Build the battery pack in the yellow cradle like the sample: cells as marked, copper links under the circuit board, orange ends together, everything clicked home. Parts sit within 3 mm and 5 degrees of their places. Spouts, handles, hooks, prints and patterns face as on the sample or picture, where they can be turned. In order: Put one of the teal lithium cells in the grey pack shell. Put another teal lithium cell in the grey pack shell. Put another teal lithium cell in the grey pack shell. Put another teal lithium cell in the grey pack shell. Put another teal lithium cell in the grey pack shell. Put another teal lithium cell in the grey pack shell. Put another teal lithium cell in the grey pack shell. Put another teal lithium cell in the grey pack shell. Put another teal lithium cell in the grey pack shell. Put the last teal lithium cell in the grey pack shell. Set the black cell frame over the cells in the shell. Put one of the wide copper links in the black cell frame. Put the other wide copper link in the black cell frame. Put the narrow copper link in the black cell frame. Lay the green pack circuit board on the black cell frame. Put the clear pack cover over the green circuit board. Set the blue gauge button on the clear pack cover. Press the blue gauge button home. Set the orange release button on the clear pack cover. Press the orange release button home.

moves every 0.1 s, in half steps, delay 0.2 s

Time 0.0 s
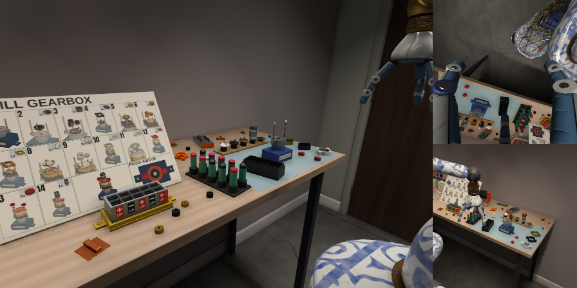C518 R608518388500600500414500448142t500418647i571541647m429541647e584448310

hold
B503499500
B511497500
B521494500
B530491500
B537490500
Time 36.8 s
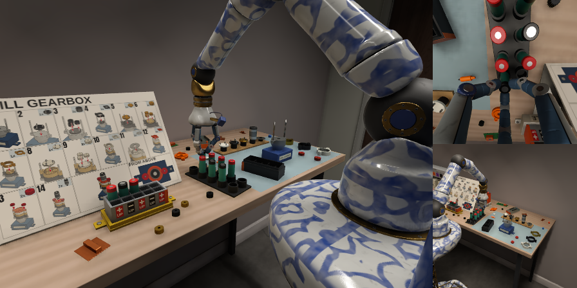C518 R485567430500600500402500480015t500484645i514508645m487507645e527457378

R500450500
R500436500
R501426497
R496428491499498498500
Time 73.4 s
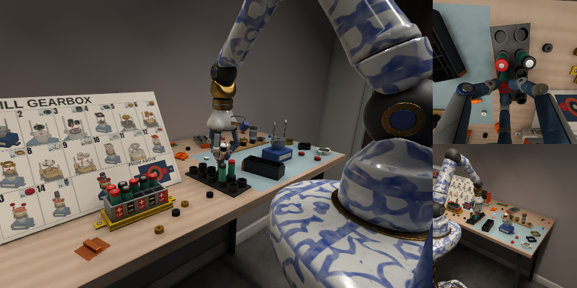C518 R500567416500600500402499480015t500483645i513507645m486508645e536447369

R500490500
R502476499
R502460499
R500448500
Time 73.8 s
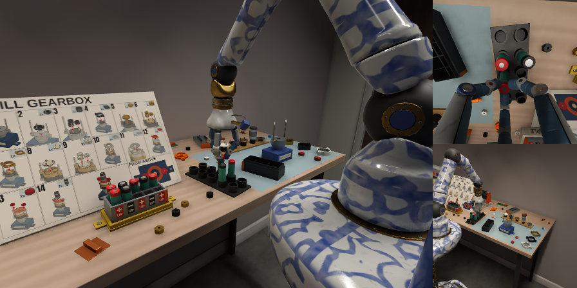C518 R500566416500600500402500480015t500484645i513507645m486508645e536446369

R500432500499500498500
R499424498
R492428490500496500500
R478438477500490500500
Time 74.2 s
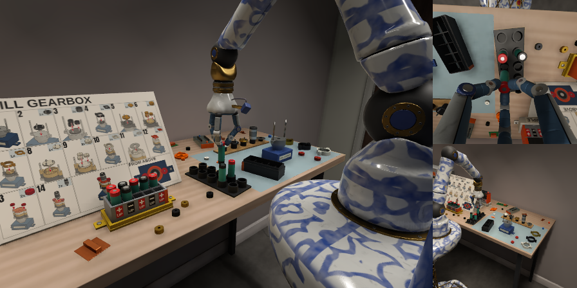C518 R500553415500600500402500480015t500484645i513507645m486508645e541443364

R456448455499484498500
R438456436500480500500
R424470422500474500500
R417478415500470500500
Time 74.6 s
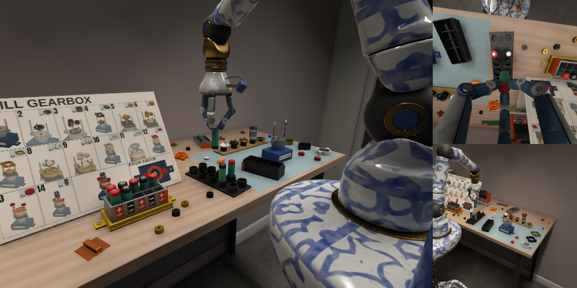C518 R493540408500600500404500471015t500484645i513507645m486508645e545439358

R414486413500468500500
R414492413498468501500
R414500413498468501500e455514485
R414506413498470501500
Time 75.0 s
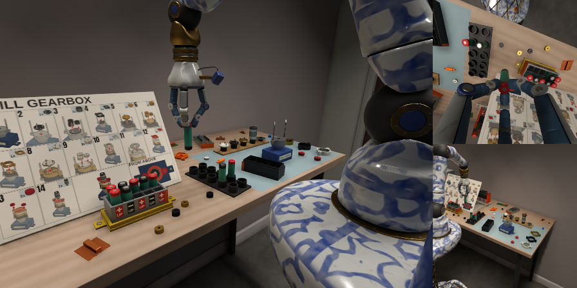C518 R474536390500600500413500450015t500484645i513507645m486508645e541439354

R421514419499474503500
R432524432499478503500
R450536451501484502500
R469544469501490502500
